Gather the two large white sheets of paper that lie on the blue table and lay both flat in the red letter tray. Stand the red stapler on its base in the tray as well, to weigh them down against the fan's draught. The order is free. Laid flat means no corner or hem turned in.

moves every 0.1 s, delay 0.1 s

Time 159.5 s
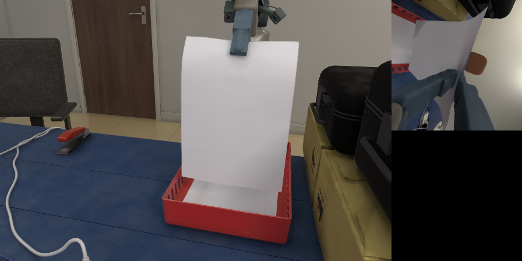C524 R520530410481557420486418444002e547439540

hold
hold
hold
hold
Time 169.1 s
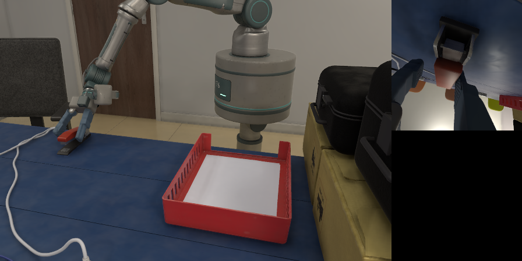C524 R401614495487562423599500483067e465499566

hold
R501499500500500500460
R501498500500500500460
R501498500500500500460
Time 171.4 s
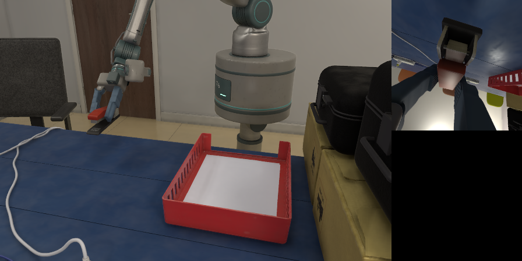C524 R437590477484562423598500480030e487465552

R551496476500501499500
R550495476
R550495476
R550495477500500500500
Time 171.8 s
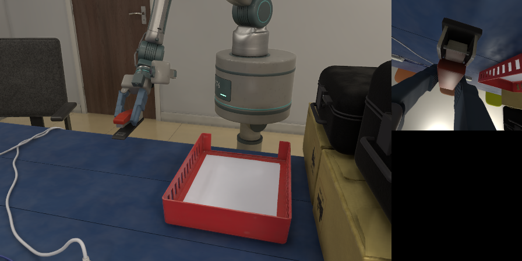C524 R458589467483562423598500479030e499461542

R550496477500501500500
R550496477
R550496477
R550497477499500500500
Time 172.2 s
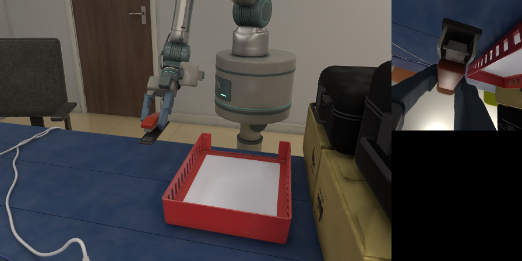C524 R479588457482562424597500477030e512458534

R550499477
R550500476500500500500
R550500476
R550501477500501500500
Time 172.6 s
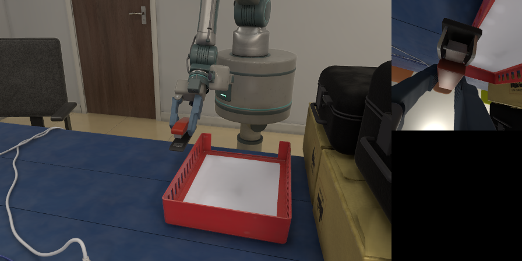C524 R499588446482562424597500477030e527459526

R549503477
R548508478
R541520481
R532533486
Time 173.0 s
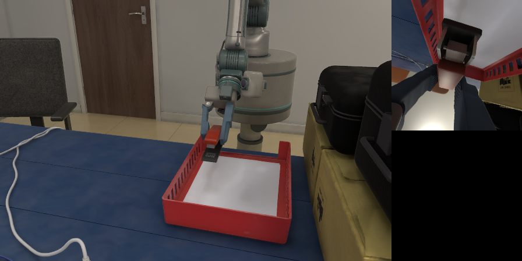C524 R520591436481562424597500476030e541464518

R519540492
R509539497
R504530500
R502519501
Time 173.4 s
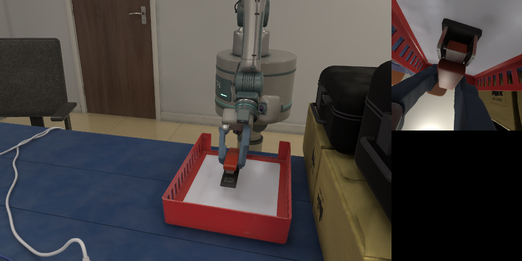C524 R527608433481562424597500476030e544478509

R502508502
hold
R500498501
hold
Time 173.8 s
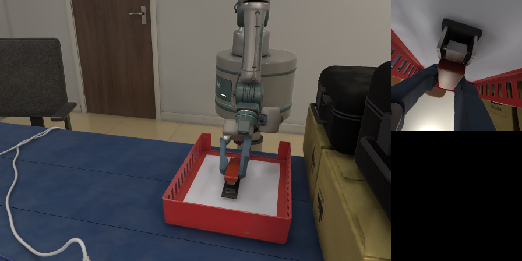C524 R528612433481562424597500476030e544480508

R500499501
R501500502
R501502502
R500503502
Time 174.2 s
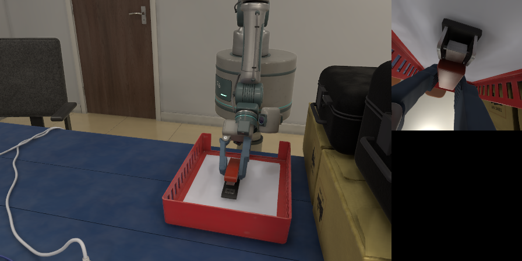C524 R527613433481562424597500476030e544481508

R500503501
R501498501
hold
R500498501
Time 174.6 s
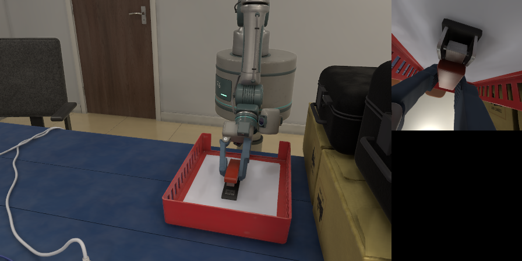C524 R528613433481562424597500476030e544481508

hold
hold
hold
R500498501500501500528
hold
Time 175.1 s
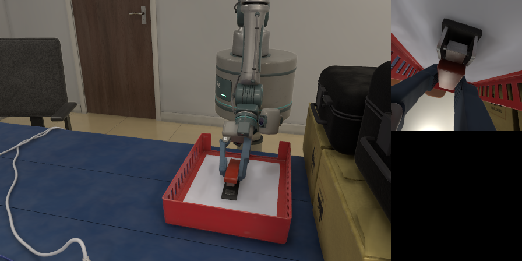C524 R527613433481562424597500476030e544481508

hold
hold
hold
hold
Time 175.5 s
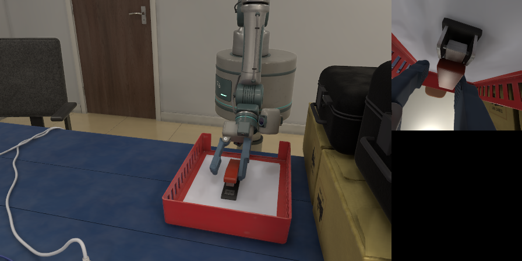C524 R527613433481562424597500475058e544481508

R501497502
R504488503
R507476506
R508463510
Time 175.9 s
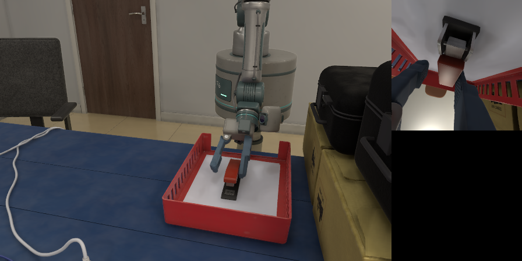C524 R529609434481562424597500475058e545477510

R506456514
R505453516
R505455517
R505460516
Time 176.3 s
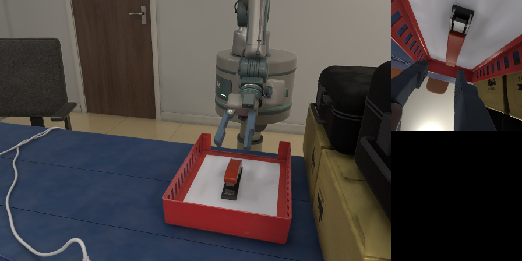C524 R531590440481562424597500475058e547460519

R504467515
R503476511
R502484508
R501491504
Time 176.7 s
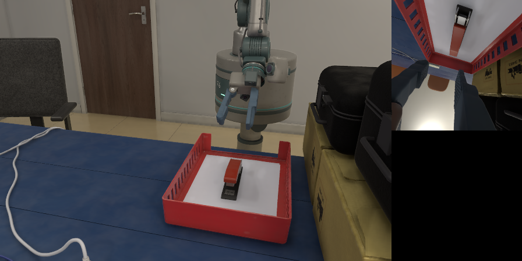C524 R532580444481562424597500475058e549451527

hold
hold
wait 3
R500498503
hold
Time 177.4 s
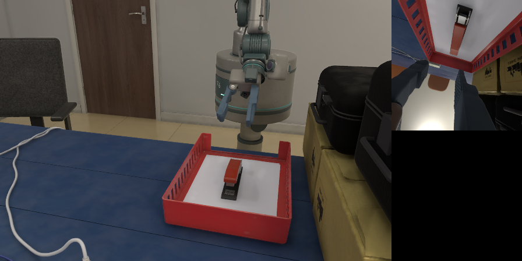C524 R532579445481562424597500475058e549450527

hold
hold
hold
hold
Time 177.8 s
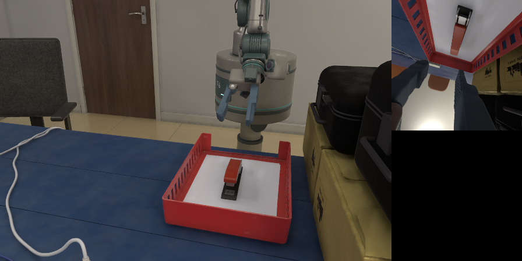C524 R532579445481562424597500475058e549450527

hold
hold
hold
hold
